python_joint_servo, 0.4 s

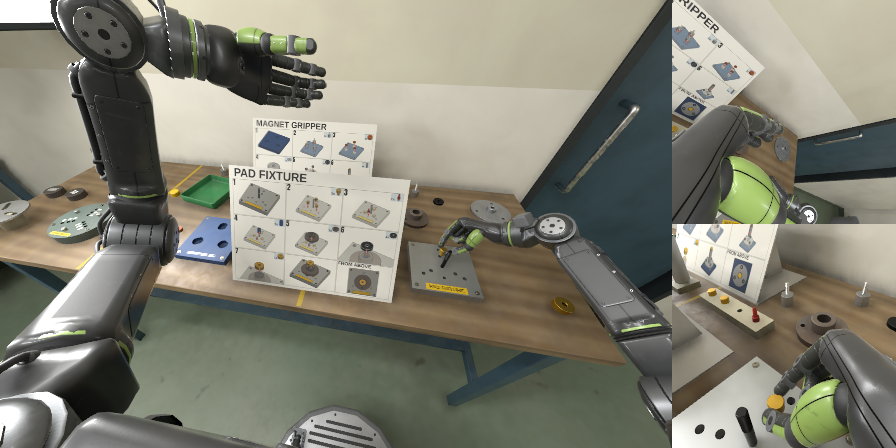R joints 46 46 -38 76 100 -63 -6, 553 -212 958, -22 58 -79, 90 42 6, 7, tips 17 29 124, 16 58 126, 7 43 67, -10 42 60, -21 40 55. L joints 71 32 -12 109 77 -88 115, 481 112 1375, 10 -99 -7, -90 -12 42, 96, tips 15 12 123, 21 -106 124, 4 -106 125, -13 -107 122, -28 -104 102. Torso joints 457. Base. Head 10 44. Camera 105 14 1430, 71 13 -69, 17 -98 0
right.servo_j([0.804, 0.795, -0.661, 1.333, 1.738, -1.103, -0.106])
right.gripper.move(0.007)
right.move_thumb(0.017, 0.029, 0.124)
right.move_index(0.016, 0.058, 0.126)
right.move_middle(0.007, 0.043, 0.067)
right.move_ring(-0.010, 0.042, 0.060)
right.move_little(-0.021, 0.040, 0.055)
left.servo_j([1.240, 0.561, -0.203, 1.909, 1.348, -1.530, 2.005])
left.gripper.move(0.096)
left.move_thumb(0.015, 0.012, 0.123)
left.move_index(0.021, -0.106, 0.124)
left.move_middle(0.004, -0.106, 0.125)
left.move_ring(-0.013, -0.107, 0.122)
left.move_little(-0.028, -0.104, 0.102)
torso.move(0.457)
base.move(0.000, 0.000, 0.000)
head.move(0.175, 0.760)

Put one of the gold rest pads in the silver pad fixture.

right.servo_j([0.785, 0.786, -0.655, 1.320, 1.745, -1.089, -0.132])
right.gripper.move(0.000)
right.move_thumb(0.017, 0.035, 0.123)
right.move_index(0.016, 0.052, 0.124)
